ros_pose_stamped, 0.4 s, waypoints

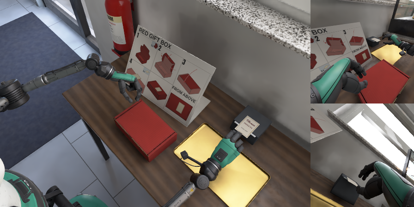R 709 -364 101, 88 -10 -47, 47 -6 88, 23, tips 15 28 125, 24 66 125, 6 66 125, -10 40 66, -21 39 60. L 585 46 143, -26 -52 -82, -89 46 -1, 12, tips 15 -34 124, 23 -61 125, 6 -60 125, -10 -40 66, -21 -39 60. Base. Camera 219 -409 925, 42 39 -82, 64 -77 -3
right_pose: {position: {x: 0.7091, y: -0.3644, z: 0.1006}, orientation: {x: 0.642, y: 0.569, z: 0.341, w: 0.384}}
right_gripper: {position: 0.0230}
right_thumb: {thumb_x: 0.0145, thumb_y: 0.0279, thumb_z: 0.1245}
right_index: {index_x: 0.0240, index_y: 0.0659, index_z: 0.1253}
right_middle: {middle_x: 0.0063, middle_y: 0.0660, middle_z: 0.1254}
right_ring: {ring_x: -0.0099, ring_y: 0.0402, ring_z: 0.0661}
right_little: {little_x: -0.0214, little_y: 0.0392, little_z: 0.0597}
left_pose: {position: {x: 0.5851, y: 0.0464, z: 0.1432}, orientation: {x: 0.493, y: -0.816, z: 0.162, w: 0.255}}
left_gripper: {position: 0.0117}
left_thumb: {thumb_x: 0.0153, thumb_y: -0.0339, thumb_z: 0.1241}
left_index: {index_x: 0.0234, index_y: -0.0607, index_z: 0.1253}
left_middle: {middle_x: 0.0064, middle_y: -0.0604, middle_z: 0.1250}
left_ring: {ring_x: -0.0103, ring_y: -0.0402, ring_z: 0.0661}
left_little: {little_x: -0.0211, little_y: -0.0390, little_z: 0.0599}
base: {forward: 0.0000, left: 0.0000, turn_left: 0.000}

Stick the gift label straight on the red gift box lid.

right_pose: {position: {x: 0.7181, y: -0.3705, z: 0.0919}, orientation: {x: 0.643, y: 0.565, z: 0.341, w: 0.388}}
right_gripper: {position: 0.0231}
right_thumb: {thumb_x: 0.0146, thumb_y: 0.0278, thumb_z: 0.1246}
right_index: {index_x: 0.0239, index_y: 0.0641, index_z: 0.1253}
right_middle: {middle_x: 0.0063, middle_y: 0.0661, middle_z: 0.1253}
right_ring: {ring_x: -0.0100, ring_y: 0.0403, ring_z: 0.0664}
right_little: {little_x: -0.0212, little_y: 0.0391, little_z: 0.0591}
left_pose: {position: {x: 0.5964, y: 0.0553, z: 0.1457}, orientation: {x: 0.473, y: -0.817, z: 0.165, w: 0.286}}
left_gripper: {position: 0.0026}
left_thumb: {thumb_x: 0.0153, thumb_y: -0.0364, thumb_z: 0.1240}
left_index: {index_x: 0.0234, index_y: -0.0562, index_z: 0.1254}
left_middle: {middle_x: 0.0064, middle_y: -0.0561, middle_z: 0.1251}
left_ring: {ring_x: -0.0100, ring_y: -0.0402, ring_z: 0.0652}
left_little: {little_x: -0.0213, little_y: -0.0391, little_z: 0.0596}
base: {forward: -0.0001, left: 0.0005, turn_left: 0.000}
